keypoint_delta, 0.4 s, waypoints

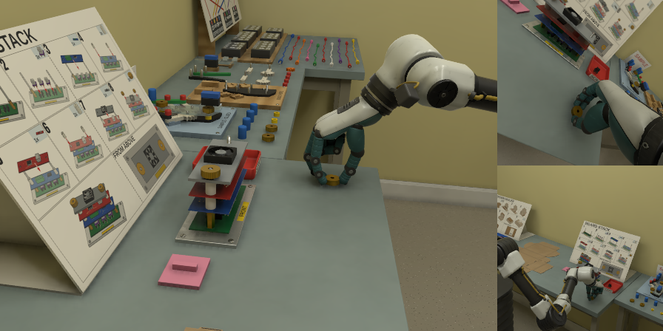R 154 356 789, 0 100 0, -99 0 15, 19, tips 15 30 124, 24 64 125, 6 64 125, -10 40 64, -21 39 58. Base. Camera 372, 1 40 92, 100 -3 0

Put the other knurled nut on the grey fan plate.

R500492500485500502515500498t501513496i499492498m500495498r500500497l501501497 B500500500
